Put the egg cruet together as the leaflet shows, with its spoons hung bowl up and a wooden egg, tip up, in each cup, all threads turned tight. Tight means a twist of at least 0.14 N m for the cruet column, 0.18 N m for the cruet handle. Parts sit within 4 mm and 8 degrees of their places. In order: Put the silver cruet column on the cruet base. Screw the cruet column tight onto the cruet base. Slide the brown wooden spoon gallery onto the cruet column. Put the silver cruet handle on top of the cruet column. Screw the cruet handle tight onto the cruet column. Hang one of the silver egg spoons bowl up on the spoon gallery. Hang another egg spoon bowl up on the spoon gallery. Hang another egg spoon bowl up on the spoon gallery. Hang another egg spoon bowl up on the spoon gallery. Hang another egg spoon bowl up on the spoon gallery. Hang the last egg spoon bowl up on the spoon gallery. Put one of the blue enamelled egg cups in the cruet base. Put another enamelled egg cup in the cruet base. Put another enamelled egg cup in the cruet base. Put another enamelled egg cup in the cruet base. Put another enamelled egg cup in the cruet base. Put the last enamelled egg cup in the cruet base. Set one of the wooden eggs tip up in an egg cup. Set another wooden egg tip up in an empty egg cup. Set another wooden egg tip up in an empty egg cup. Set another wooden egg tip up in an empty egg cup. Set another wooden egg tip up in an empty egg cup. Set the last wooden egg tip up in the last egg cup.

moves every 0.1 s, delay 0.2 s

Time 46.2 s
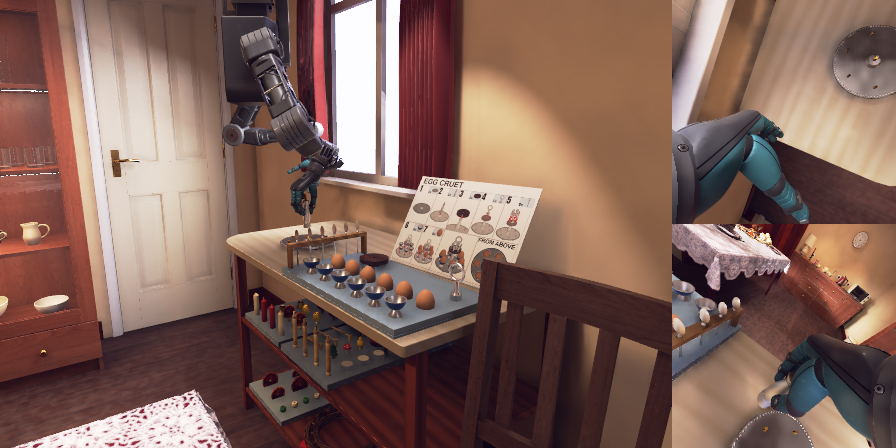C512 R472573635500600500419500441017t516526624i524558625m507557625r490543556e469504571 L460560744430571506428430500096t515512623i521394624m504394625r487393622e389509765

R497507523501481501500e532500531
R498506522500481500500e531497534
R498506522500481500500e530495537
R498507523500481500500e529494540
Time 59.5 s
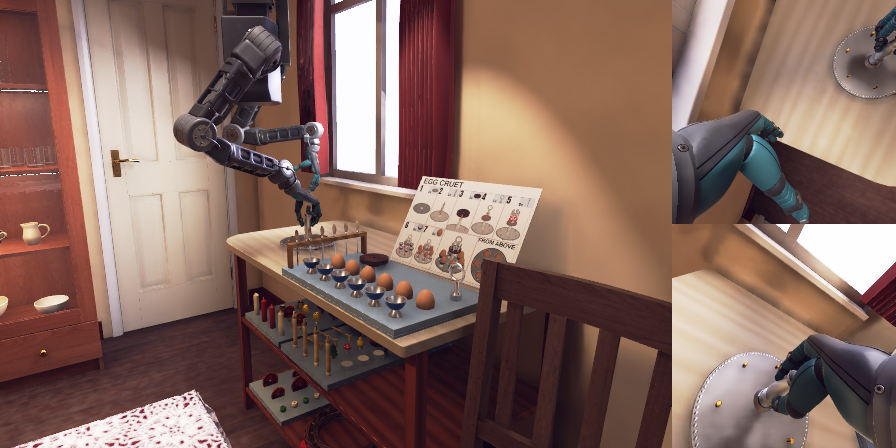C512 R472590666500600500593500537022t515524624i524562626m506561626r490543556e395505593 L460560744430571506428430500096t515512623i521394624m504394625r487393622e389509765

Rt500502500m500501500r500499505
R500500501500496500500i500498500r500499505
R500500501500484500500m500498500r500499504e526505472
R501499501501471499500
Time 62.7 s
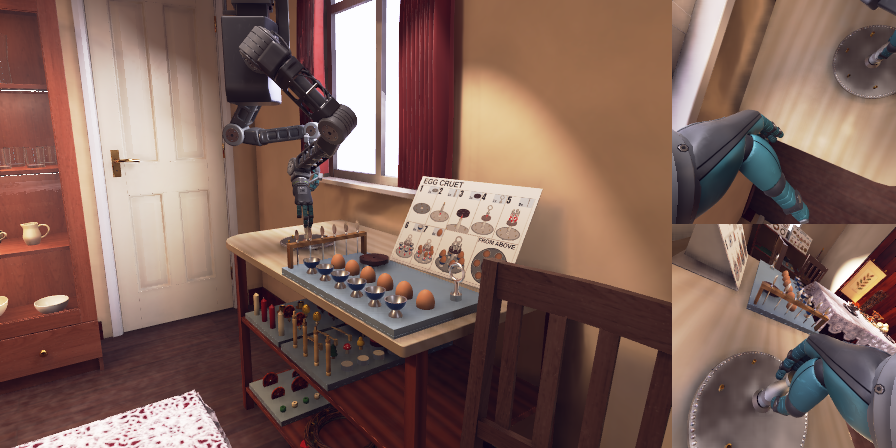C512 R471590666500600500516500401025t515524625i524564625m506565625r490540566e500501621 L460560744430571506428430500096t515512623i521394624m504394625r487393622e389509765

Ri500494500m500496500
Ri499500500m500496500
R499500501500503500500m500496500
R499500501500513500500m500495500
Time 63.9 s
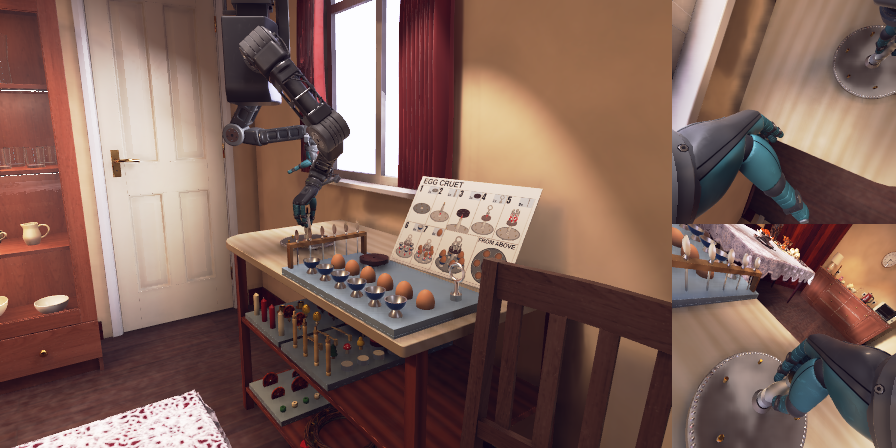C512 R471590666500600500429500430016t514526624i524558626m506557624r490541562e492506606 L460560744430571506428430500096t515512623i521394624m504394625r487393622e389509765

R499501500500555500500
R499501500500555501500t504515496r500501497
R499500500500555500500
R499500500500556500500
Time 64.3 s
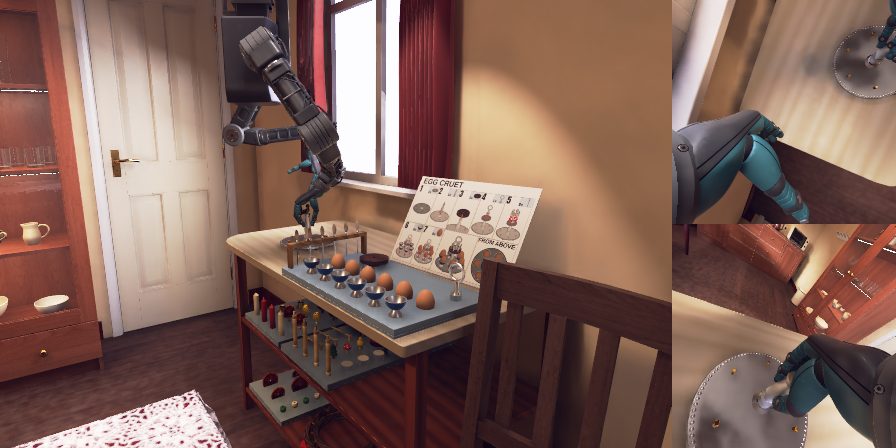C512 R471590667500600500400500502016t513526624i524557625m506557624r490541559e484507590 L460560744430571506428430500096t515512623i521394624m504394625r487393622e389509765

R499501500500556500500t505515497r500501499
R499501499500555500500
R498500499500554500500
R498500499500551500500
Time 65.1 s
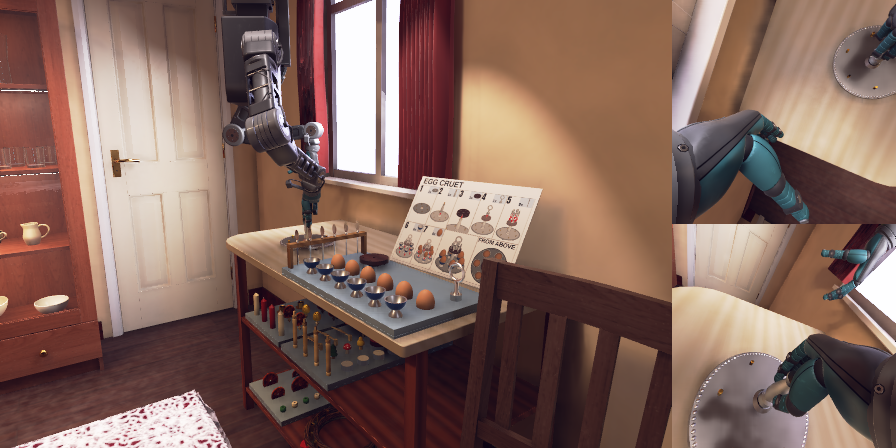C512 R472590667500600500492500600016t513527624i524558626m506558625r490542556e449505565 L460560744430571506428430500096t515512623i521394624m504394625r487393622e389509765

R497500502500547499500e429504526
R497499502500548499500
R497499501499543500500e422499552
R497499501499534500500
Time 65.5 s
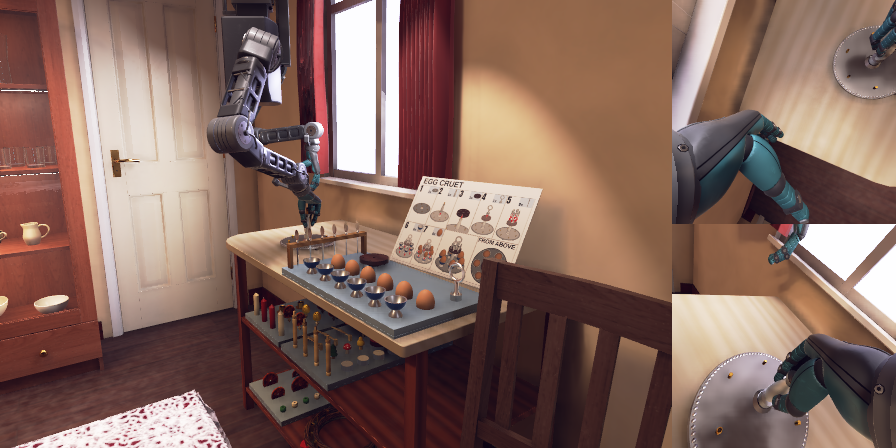C512 R473590667500600501561500579016t514527624i525558626m506558625r489543556e422507572 L460560743430571506428430500096t515512623i521394624m504394625r487393622e389509765

R497500502499521500500
R497500502499510500500t505510497i498493497m499495498
R497500502499504500500t501503499i499497499m500498499
R497500502500502500500t500499500i500501500m500501500
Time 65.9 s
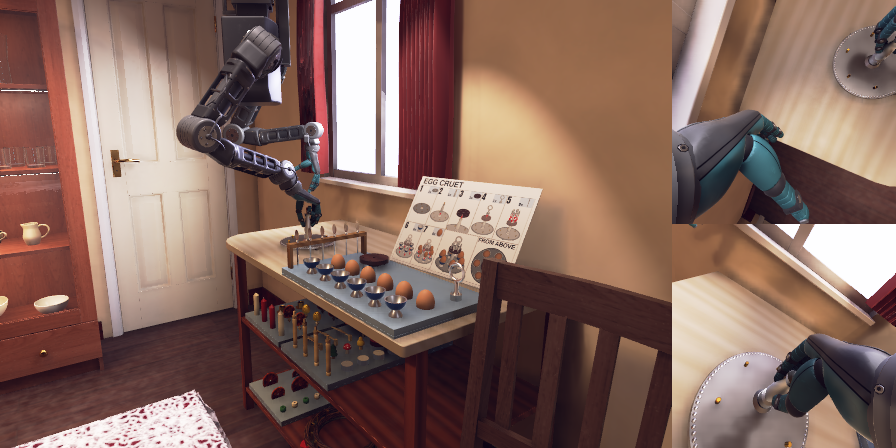C512 R473590666500600501590500543016t514527624i525558626m506558625r489543556e398506590 L460560744430571506428430500096t515512623i521394624m504394625r487393622e389509765

Rt499497500i500503500m500503500
Rt500495500i500504500m500505500
Rt500492500i500513499m500513500r500498504
Rt501497500i499512499m500513500r500499505
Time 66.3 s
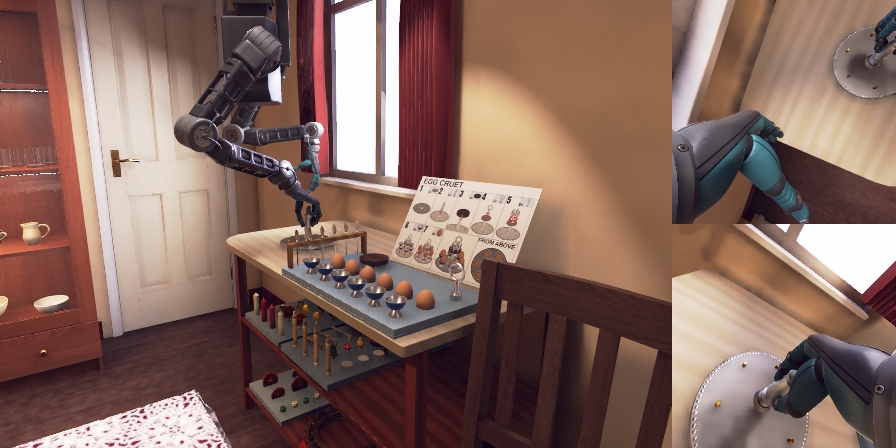C512 R472590666500600501593500537020t514526624i525561626m506560625r489543556e395506592 L460560744430571506428430500096t515512623i521394624m504394625r487393622e389509765

Rt501500500i499507499m500508500r501499505
R501499501i499500500m500501500r501499505
Rm500498500r500499504
R501499501r500499504
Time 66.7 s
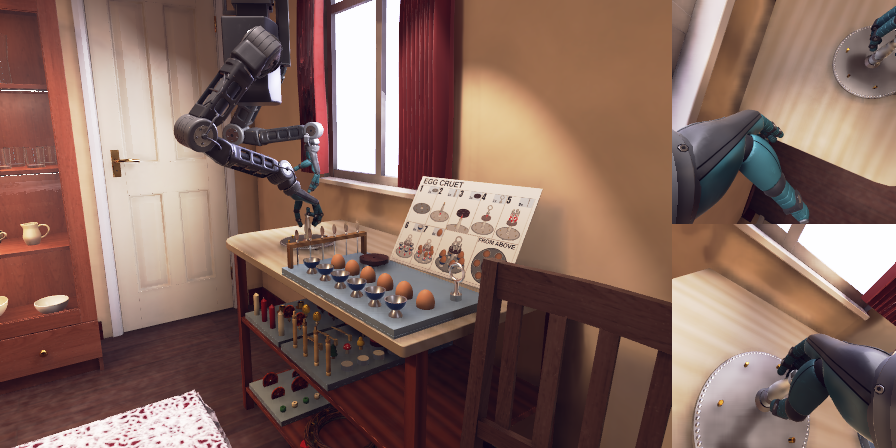C512 R472590667500600500593500537037t515520624i524573625m506573625r489542560e395506593 L460560744430571506428430500096t515512623i521394624m504394625r487393622e389509765

hold
hold
hold
R500500501500488500500
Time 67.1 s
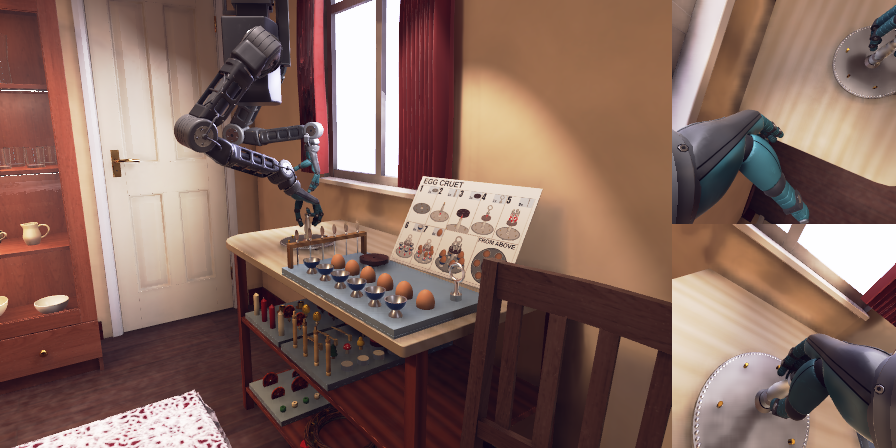C512 R472590667500600500593500537035t515522624i524571625m506572625r490541565e395506593 L460560744430571506428430500096t515512623i521394624m504394625r487393622e389509765

R500500501500474500500
R501499500500462499500
R499500500500455500500
R498501499500452500500e582496458
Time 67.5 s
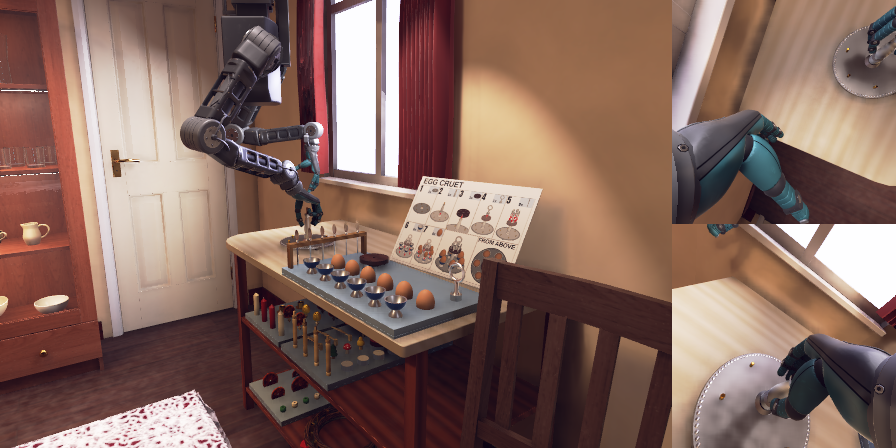C512 R472590668500600500585500552035t515522624i523571625m506571625r490540566e403507585 L460560744430571506428430500096t515512623i521394624m504394625r487393622e389509765

R499501497500452501500e570494473
R497501499501453501500e560495487
R498501499501454501500e561495494
R499500499501454501500
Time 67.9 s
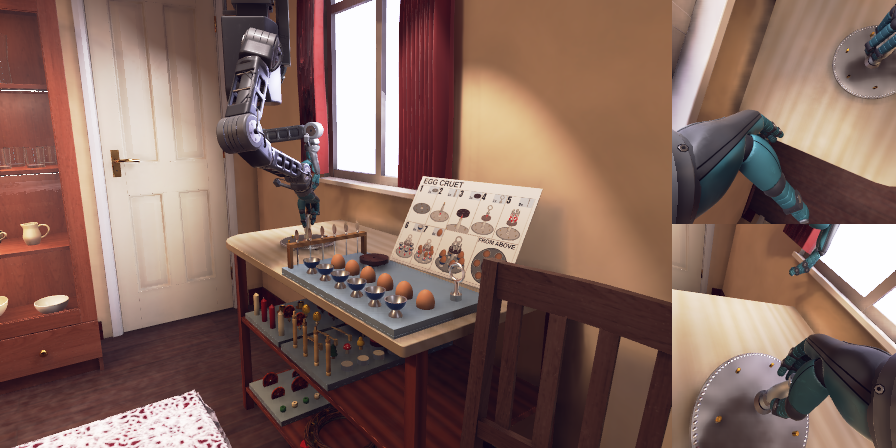C512 R472590667501600500528500596035t515522624i523571625m506571625r490540566e433507568 L460560744430571506428430500096t515512623i521394624m504394625r487393622e389509765

R500500498500451501500e560497510
R499500499500447501500
R498500500500444501500
R499500499500443501500
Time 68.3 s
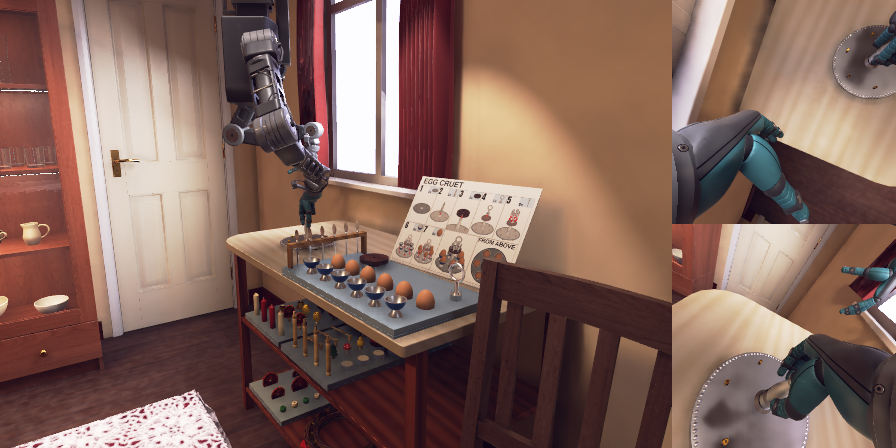C512 R471590667501600500461500592035t515522624i523571625m506571625r490540566e457505567 L460560743430571506428430500096t515512623i521394624m504394625r487393622e389509765

R499500498500443501500
R499500499500443501500
R500500499500443500500
R501500499500443500500
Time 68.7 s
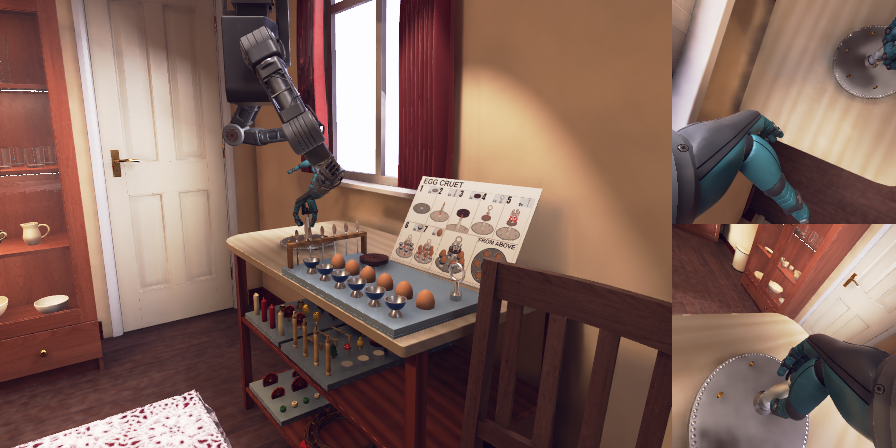C512 R470590667500600501407500536035t515522624i523571625m506571625r490540566e475507580 L460560744430571506428430500096t515512623i521394624m504394625r487393622e389509765

R501500498499443500500
R501500499499443500500e527494546
R501500499500443500500
R502500498500443499500
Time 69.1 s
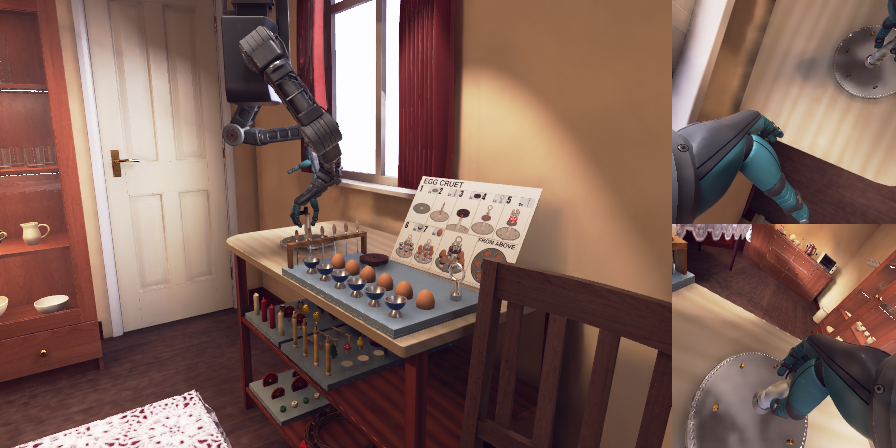C512 R471590666500600501406500466035t515522624i523571625m506571625r490540566e487508597 L460560744430571506428430500096t515512623i521394624m504394625r487393622e389509765

R501500499499443499500
R501499500499444499500t500502500i500497500m500497500
R502499500500452500500t500503500i500496500m500496500
R501500499500463500500t500503500i500495500m500496500
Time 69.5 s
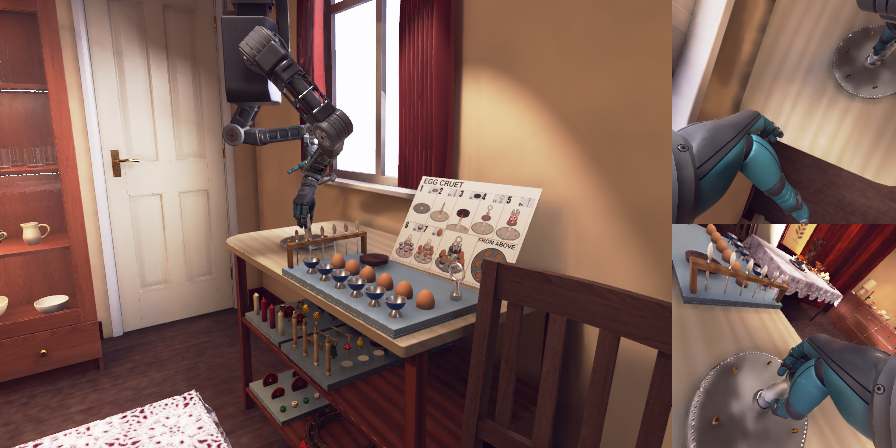C512 R471590666500600501461501408035t515522624i523571625m506571625r490540566e496504613 L460560744430571506428430500096t515512623i521394624m504394625r487393622e389509765

R500500499499478500500t500503500i500495500m500496500
Rt500503500i500495500m500496500
R500500500500499500500t499498500i500495500m500495500
Ri500495500m500495500
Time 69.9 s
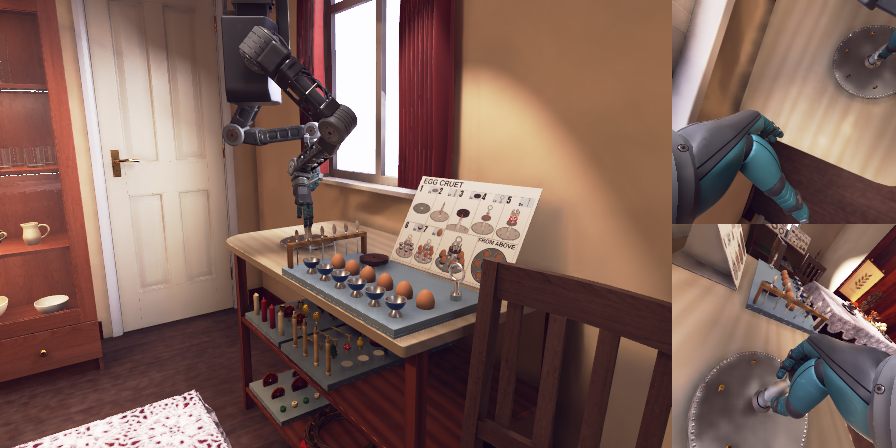C512 R471590666500600500516500401026t516525624i523565625m506566625r490540566e500501621 L460560744430571506428430500096t515512623i521394624m504394625r487393622e389509765

R500500500i500495500m500495500
Ri500495500m500495500
Ri500499500m500495500
Rm500495500
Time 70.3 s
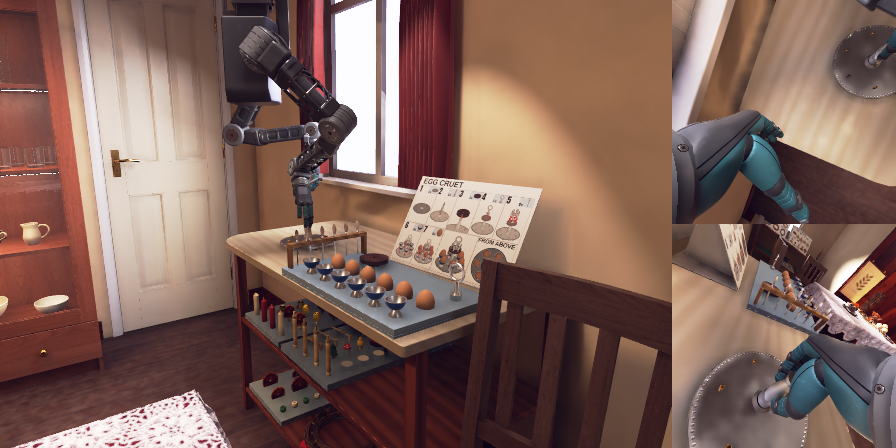C512 R472590666500600500516500401022t515523624i524560626m506561625r490540566e500501622 L460560744430571506428430500096t515512623i521394624m504394625r487393622e389509765

R499500501500510500500t500503500i500497499m500499499
R499500501500522500500t501508499i499494498m500498498r500500498
R499501501500537500500t501512498i499492498m500496497r500500497
R499501501500548500500t501509498r500500497
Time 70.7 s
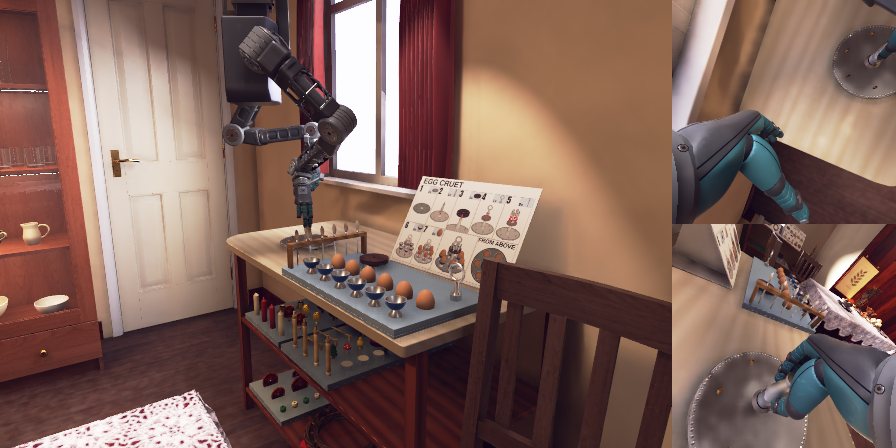C512 R471590666500600500506500400019t515524624i524559626m506558625r490540566e499501621 L460560744430571506428430500096t515512623i521394624m504394625r487393622e389509765

R498500501500554500500r500500497
R498500501500556500500t502509498m499494498r500500497
R498501501500556500500t502511497i498493497m499494497r500500497e487505463
R499501501500555501500t503512497r500500497
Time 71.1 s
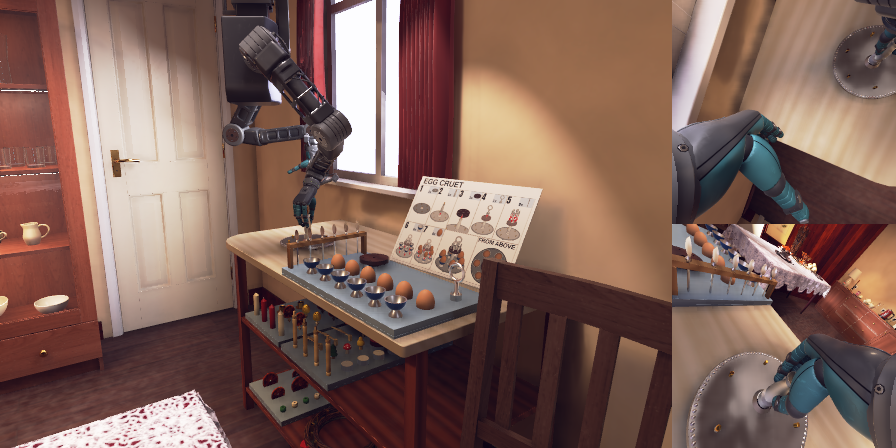C512 R471590666500600500441500419016t514526624i524558626m506558625r490540562e495505611 L460560744430571506428430500096t515512623i521394624m504394625r487393622e389509765

R499500501500555501500r500501497
R499500501500555500500m500495498r500501497
R499500501500555500500
R499500501500555500500
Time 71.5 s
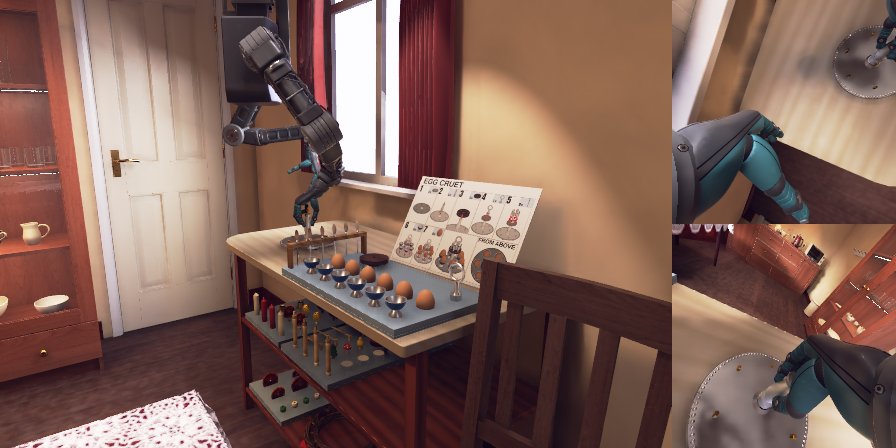C512 R471590667500600500401499486016t514526624i524557625m506557624r490541558e488507596 L460560744430571506428430500096t515512623i521394624m504394625r487393622e389509765

R499500501500555500500r500501499
R499501500500555500500
R499500500500555500500
R499500500500555499500
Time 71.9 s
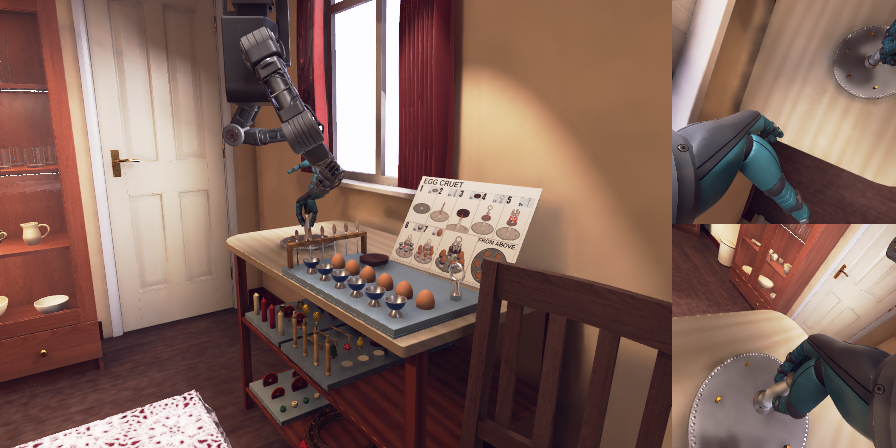C512 R471590667500600500421500561016t514526624i524557625m506557625r490542556e475506578 L460560744430571506428430500096t515512623i521394624m504394625r487393622e389509765

R499500500500552499500
R499500500501549500500
R499500501501546500500
R498500500500545500500e431506505
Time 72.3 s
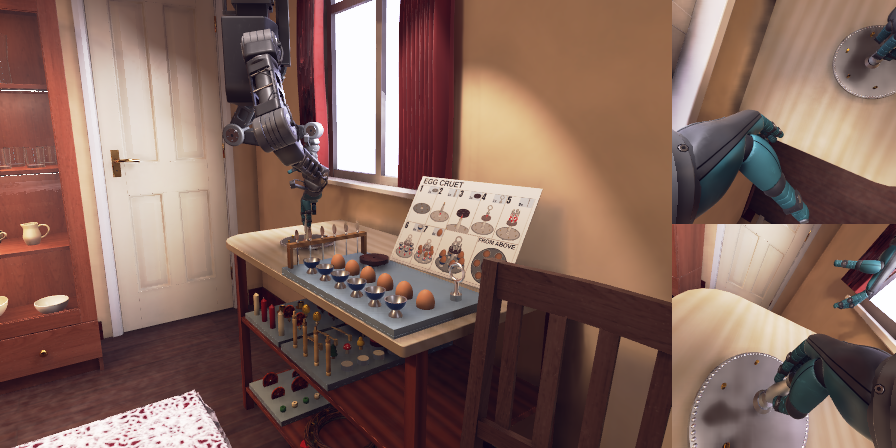C512 R472590668500600500478500598016t513526624i524557625m506557625r490542556e457505567 L460560744430571506428430500096t515512623i521394624m504394625r487393622e389509765

R498500500499545500500e434506512
R498500501499546500500e433505522
R498499502499548499500e421504538
R498499501499545499500
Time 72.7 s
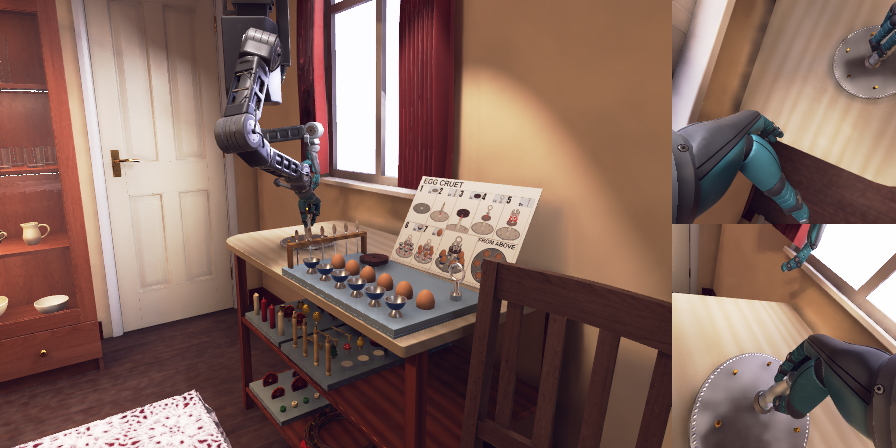C512 R472590667499600501550500587016t513526623i524557625m506557625r490542556e431506568 L460560744430571506428430500096t515512623i521394624m504394625r487393622e389509765

R498499501499538499500t505512497r500501500
R498500500499525500500
R498500501499512500500t505510498
R498500501499505500500t502504499i499497499m500497499
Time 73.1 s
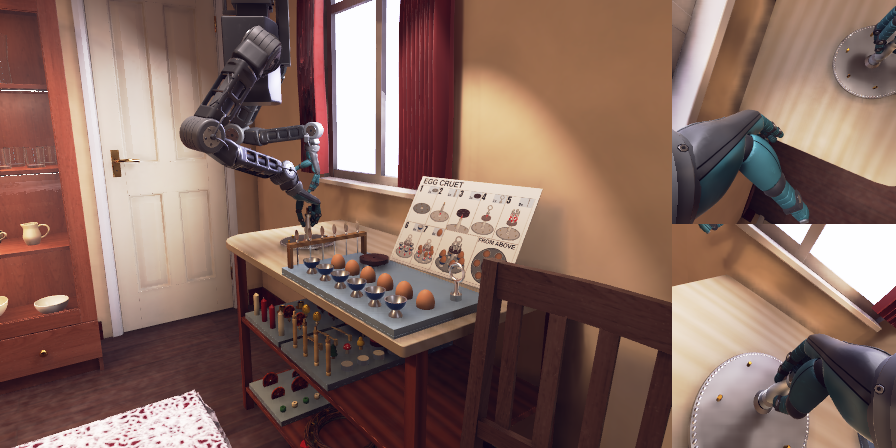C512 R473590667500600501590500545016t513527623i524557625m506558625r490543556e402507586 L460560744430571506428430500096t515512623i521394624m504394625r487393622e389509765

R498500502499503500500t499499500i500500499m500501500r500499500
Rt499497500i500502500m500503500
Rt499495500i500504500m500504500
R499500501500500500500t500492500i501513500m500513500r500499503
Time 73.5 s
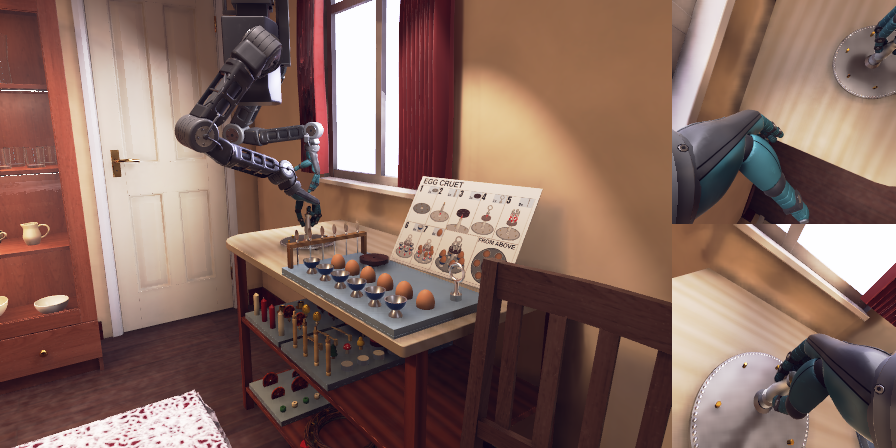C512 R473590667500600500593500537017t514526623i524558625m506558625r490543556e396506592 L460560744430571506428430500096t515512623i521394624m504394625r487393622e389509765

Rt501497501i500512500m500514500r500499505
Rt501501501i499508500m500509500r500499505
R500499500500498500500t501503501i499502500m500501500r500499506
R500499501500489500500r500499505
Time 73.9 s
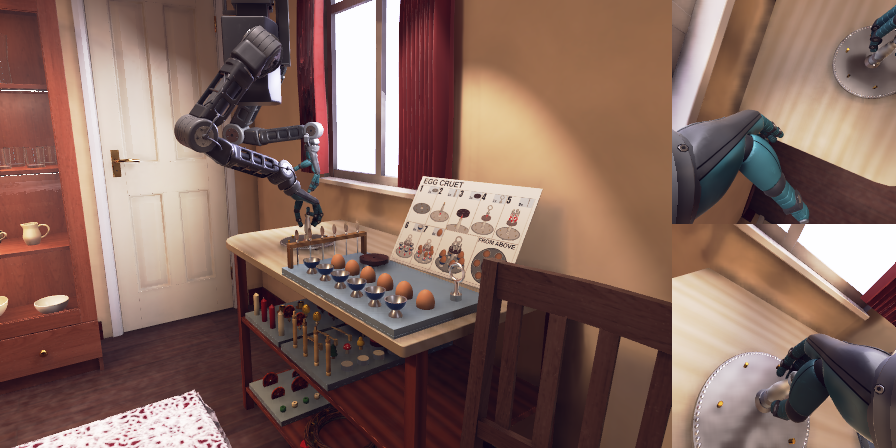C512 R472590667500600500593500537037t514520624i524571625m506573625r490541560e396506593 L460560744430571506428430500096t515512623i521394624m504394625r487393622e389509765

R500500501500477500500
R500500501500464499500t501500500
R499500501501455500500r500500501
R499500499500452501500e584497456
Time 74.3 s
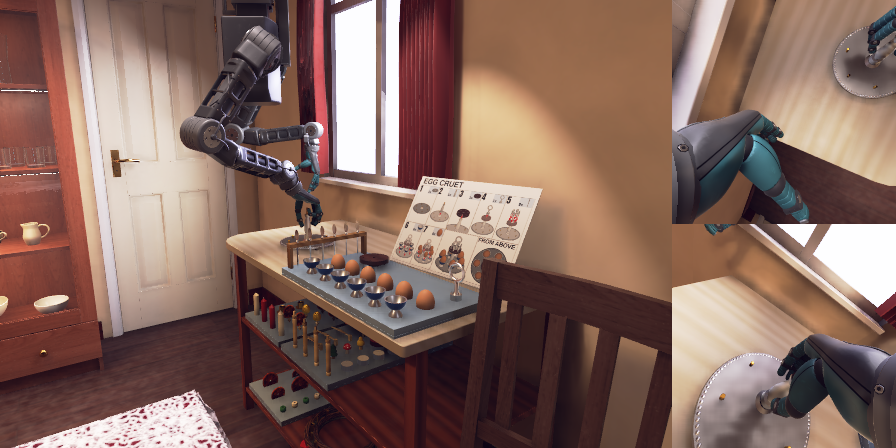C512 R472590667500600500583500556034t514522625i524572625m506572625r490540565e402507586 L460560744430571506428430500096t515512623i521394624m504394625r487393622e389509765

R500501497500452501500m501500500e572495472
R498501499501453501500e560495486
R498500500501454501500e561495494
R499499500501454500500
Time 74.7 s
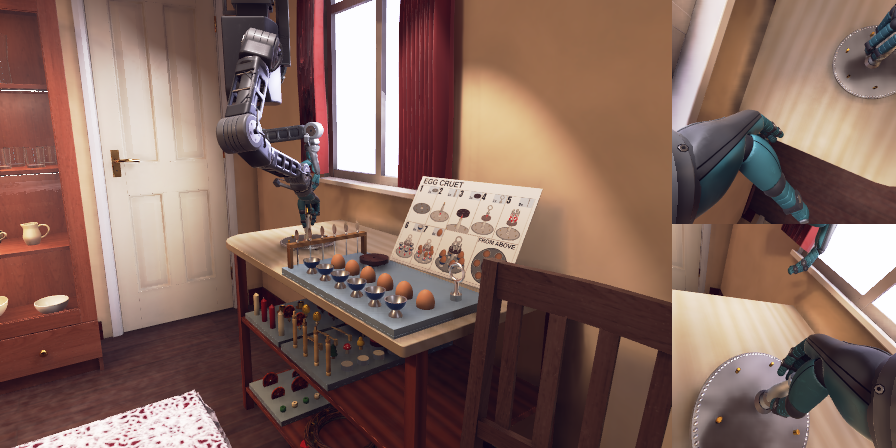C512 R472590667500600500529500596034t515522625i524572625m506572625r490540566e432507568 L460560744430571506428430500096t515512623i521394624m504394625r487393622e389509765

R499500499500451500500e561497509
R499501499500447501500
R498500500500444501500
R499499500500443501500
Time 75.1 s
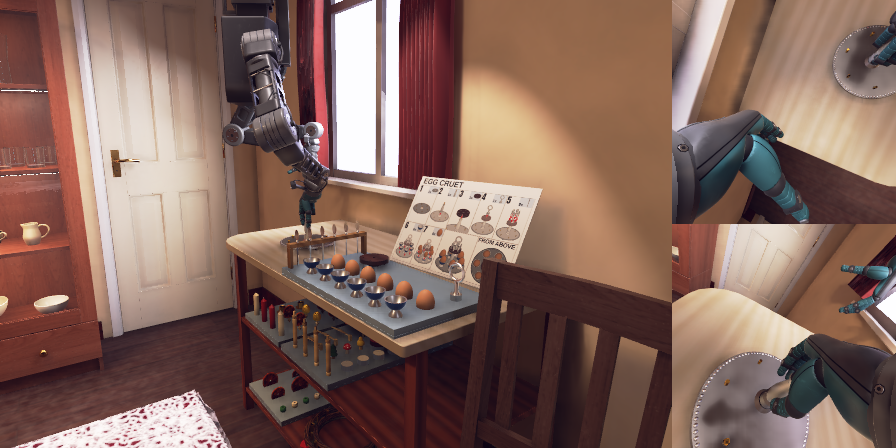C512 R471590667501600500463501593034t515522625i524572625m507572625r490540566e457505567 L460560743430571506428430500096t515512623i521394624m504394625r487393622e389509765

R499499500500443501500
R499500500500443501500
R500500499500443501500
R500500499499443500500
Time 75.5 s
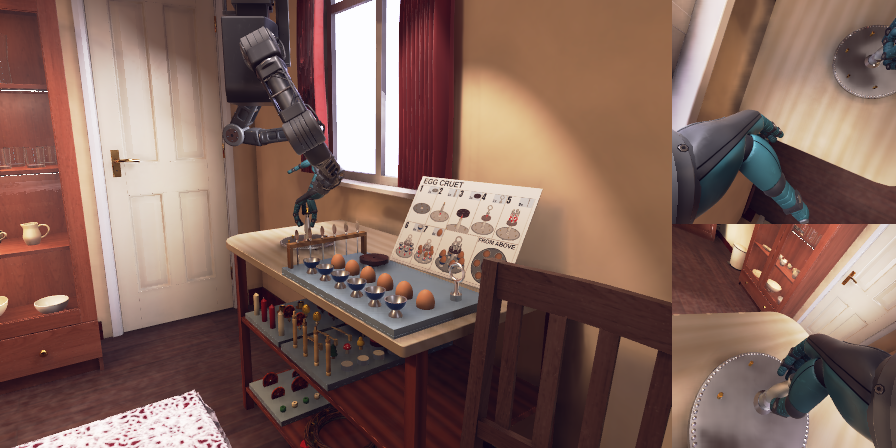C512 R471590667501600501407500537034t515522625i524572625m507572625r490540566e476506579 L460560744430571506428430500096t515512623i521394624m504394625r487393622e389509765

R500500499499443500500
R500500499500443500500e526494547
R501499499500443500500
R502499499499443499500
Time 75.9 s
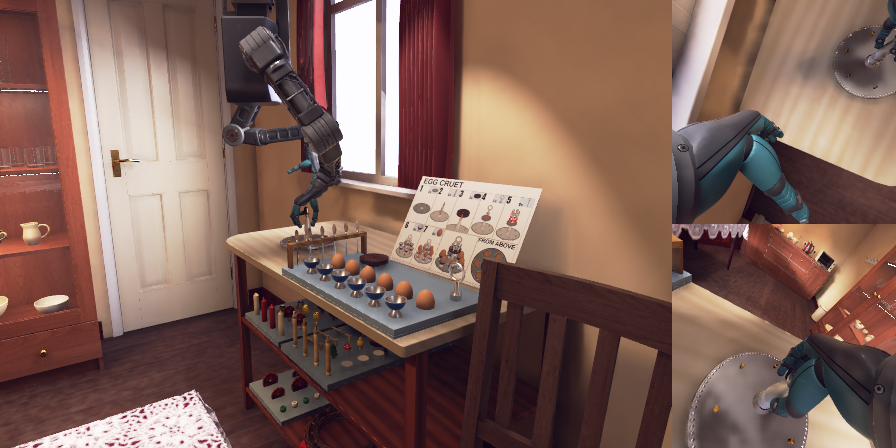C512 R470590666500600501405500468034t515522625i524572625m507572625r490540566e488507597 L460560744430571506428430500096t515512623i521394624m504394625r487393622e389509765

R501500500499443499500
R501500500500443500500t500503500i500498500m500497500
R502500500500451500500t500506500i500496500m500495500
R501500500499461500500i500496500m500495500
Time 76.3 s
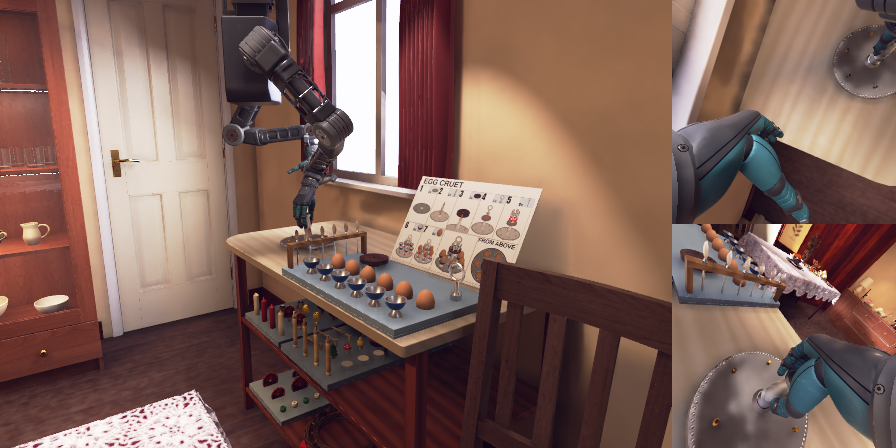C512 R471590666500600500458500409035t515522625i524572625m507572625r490540566e496504613 L460560744430571506429430500096t515512623i521394624m504394625r487393622e389509765

R500500500500476500500t500502500i500495500m500495500
Rt499500499i500496500m500495500
R500500499i500495500m500495500
Ri500495500m500495500
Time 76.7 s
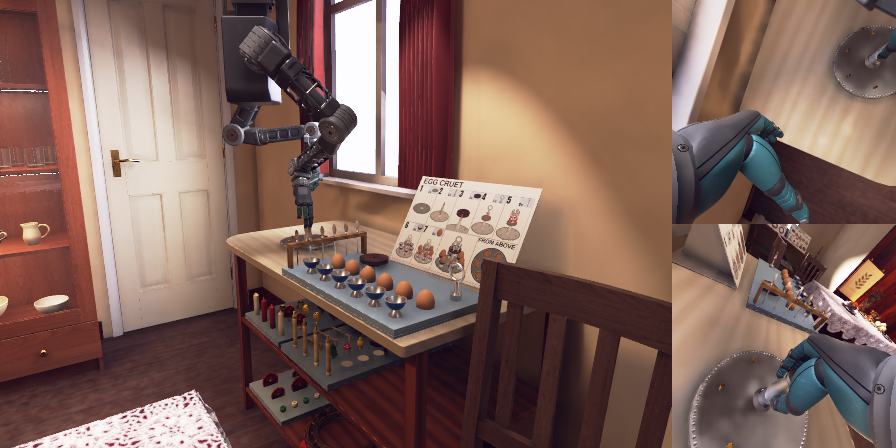C512 R471590666500600500514500401026t516526625i524567625m507566625r490540566e500501622 L460560744430571506428430500096t515512623i521394624m504394625r487393622e389509765

Ri500495500m500495500
Rt500500501i500495500m500495500
Ri500497500m500499500
Rt501505499i500499499m499498499
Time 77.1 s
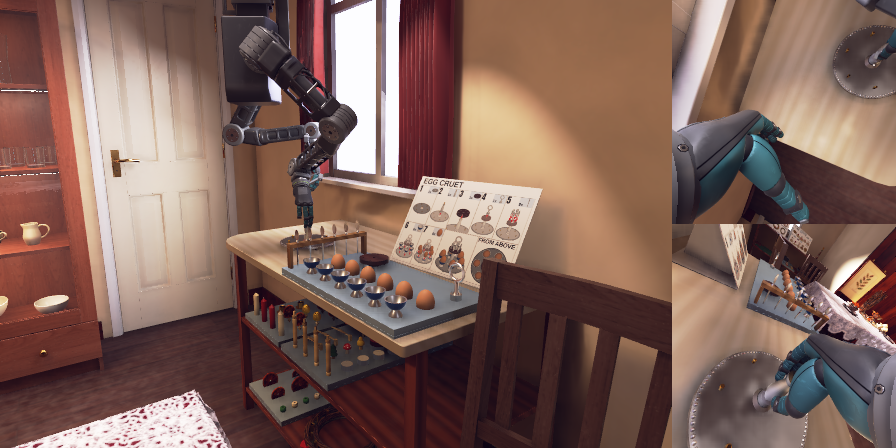C512 R471590666500600500516500401021t515525624i524561625m507560626r490540566e500501622 L460560744430571506428430500096t515512623i521394624m504394625r487393622e389509765

R500500501500508499500t501511498i499498499m499497498r500500497
R499500501500521500500t501511497i499496498m500496497
R499500500500536500500t501511497i499493498m500494498r500500497
R499500500499547500500r500500497
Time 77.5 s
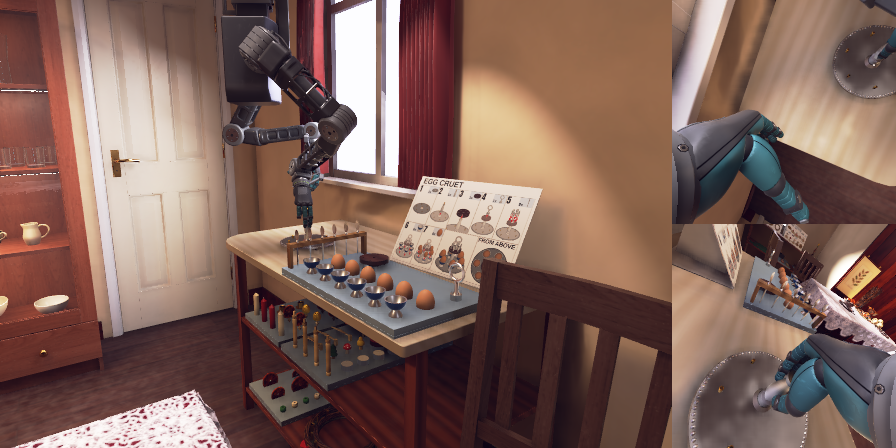C512 R471590666500600500512500401018t515526624i524560625m506558625r490540565e500501621 L460560744430571506428430500096t515512623i521394624m504394625r487393622e389509765

R499500500499553500500t502511497
R499500500500555500500t503513497i498493498m500494498r500500497
R499500500500556500500t503515497m500493497r500500497
R499500500500556500500t503515496i498493498e485503459
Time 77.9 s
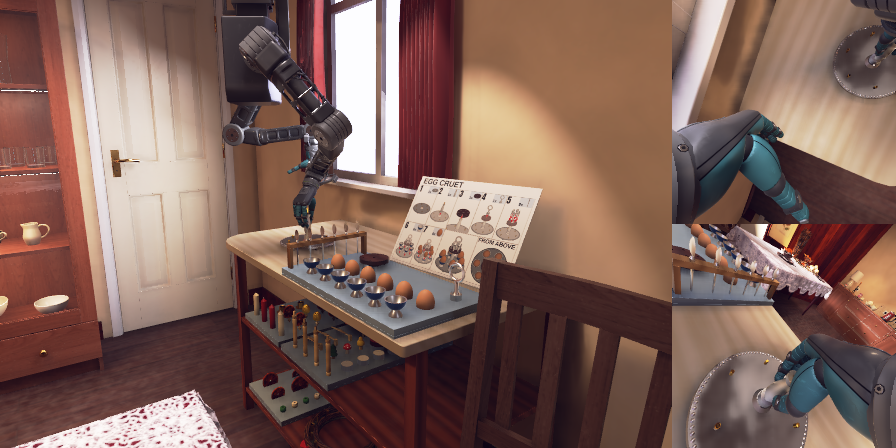C512 R471590666500600500452500413016t514527624i524559625m506557625r490540561e495505612 L460560744430571506428430500096t515512623i521394624m504394625r487393622e389509765

R499500500500555500500r500501497
R499500500500555500500t504516496
R499500500500555500500
R499500500500556500500r500501499
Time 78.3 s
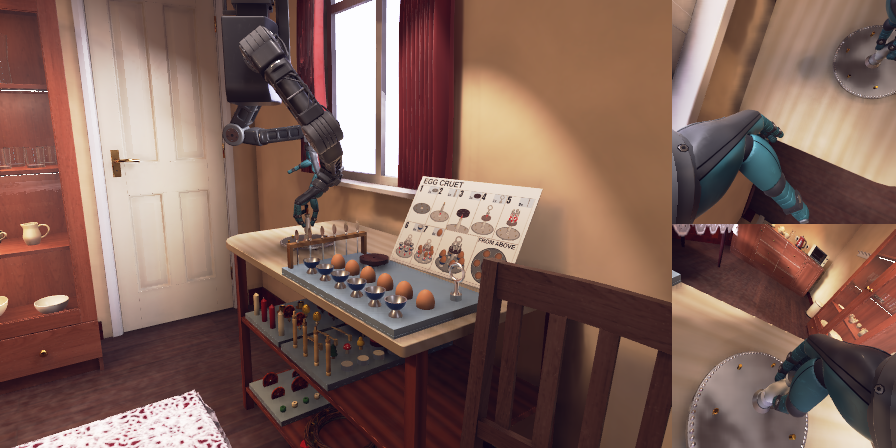C512 R471590667500600500403500474016t513526624i524559625m507557625r490541558e488507597 L460560744430571506428430500096t515512623i521394624m504394625r487393622e389509765

R499500499500556500500
R499500499501555500500
R498500499500555500500
R498500499500555500500
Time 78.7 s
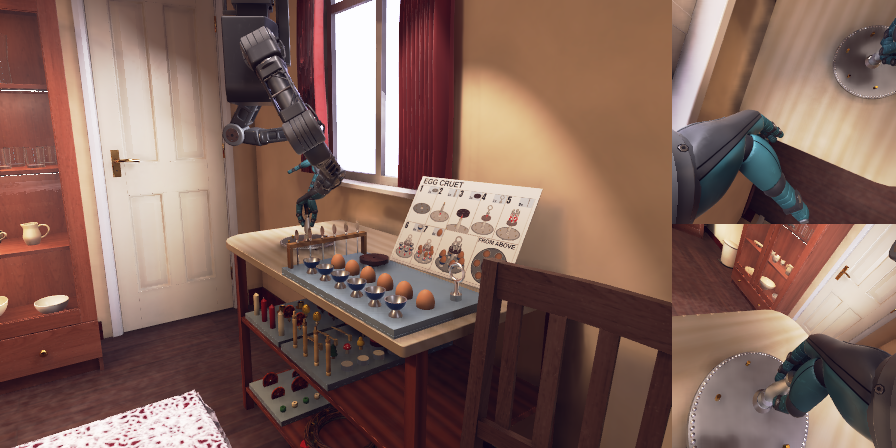C512 R471590667500600500414500552016t513527624i524559625m507557626r490542556e475506579 L460560744430571506428430500096t515512623i521394624m504394625r487393622e389509765

R498500500500553500500
R497500500500549500500
R497500501500546500500
R497500501500545500500t506515496r500501500e430507503
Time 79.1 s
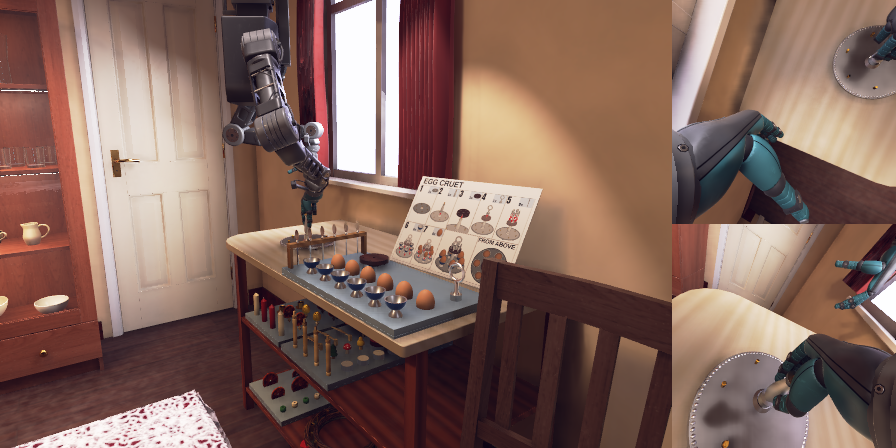C512 R472590667499600500485500599016t513527624i524559625m507558626r490542556e458504567 L460560744430571506428430500096t515512623i521394624m504394625r487393622e389509765

R497500501500545499500e433506510
R497499502500546499500e434505519
R497499503500548500500
R497499502500546500500e419502548
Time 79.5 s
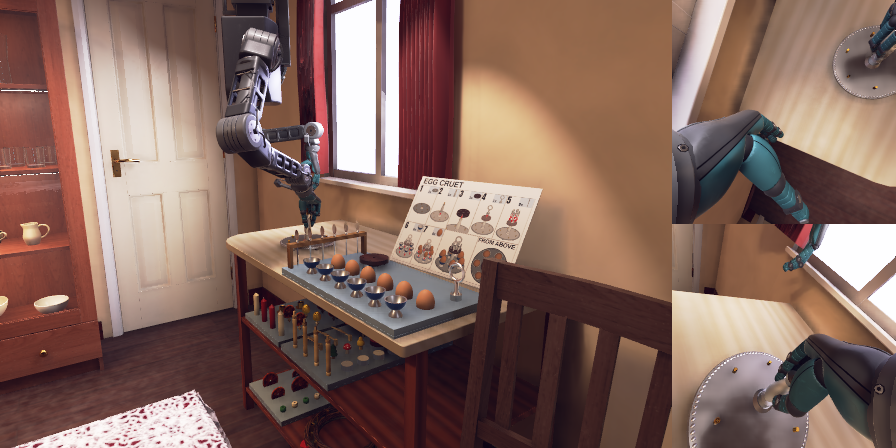C512 R473590667500600500548500588016t514527624i524559626m507558626r490543556e432507568 L460560744430571506428430500096t515512623i521394624m504394625r487393622e389509765

R497499502500539500500
R497499502499526500500
R497499503499513500500m499493497
R497499503500505500500t503507499i499496499m499496499
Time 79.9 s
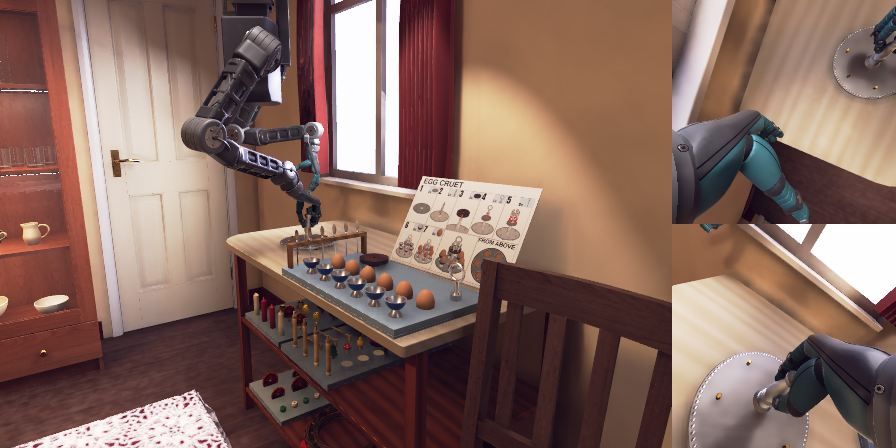C512 R473590666500600501589500545016t514527624i524559626m507558626r490543556e403507584 L460560744430571506428430500096t515512623i521394624m504394625r487393622e389509765

R497499503500503500500t500499500i500499500m501500500
Rt500497500i500502500m501502500
Rt500495500i500504500m500504500
Rt500491500i500512499m500514499r500499503
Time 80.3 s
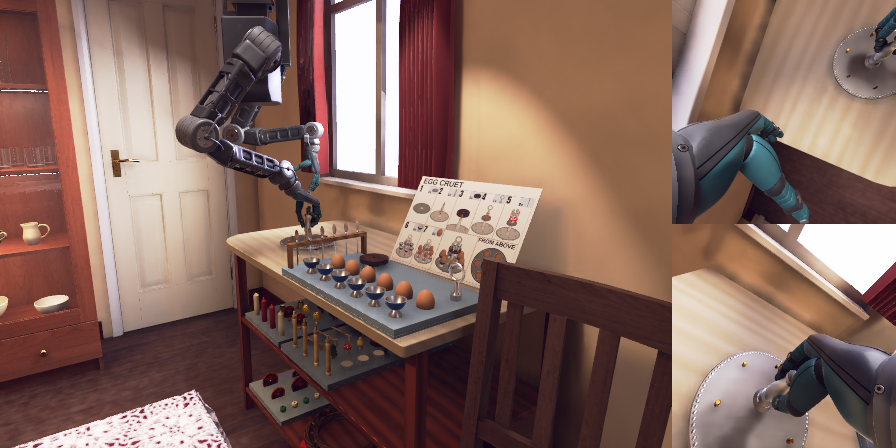C512 R473590666500600500593500537018t514527624i524560626m506558626r490543556e397506591 L460560743430571506428430500096t515512623i521394624m504394625r487393622e389509765

Rt501496500i500511499m499515499r500499505
Rt501500500i500507500m500510499r500499505
Ri500501500m500501500r500499505
R501500501500497499500r500499505
